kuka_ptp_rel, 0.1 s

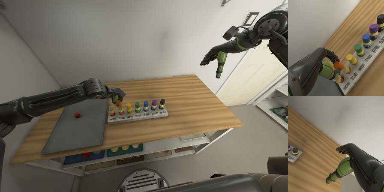R joints 99 75 -68 103 -98 87 -153, 468 -393 1120, 0 0 -100, 100 0 0, 96, tips 15 -12 123, 21 106 124, 4 106 125, -13 107 122, -28 104 102. L joints 83 40 -87 112 53 -68 58, 500 80 920, 0 -1 -100, -94 34 -1, 20, tips 15 -29 124, 24 -64 125, 7 -64 125, -10 -43 56, -22 -42 51. Torso joints 388. Base. Camera 103 -14 1359, 69 -11 -71, -15 -99 0

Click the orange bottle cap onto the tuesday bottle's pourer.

R: PTP_REL {A1 -0.09, A2 0.08, A3 -0.05, A4 0.08, A5 -0.02, A6 -0.13, A7 0.01}
L: PTP_REL {A1 -0.25, A2 0.19, A3 -0.78, A4 -0.13, A5 -0.44, A6 1.16, A7 0.50}
L: GRIP(5.4)
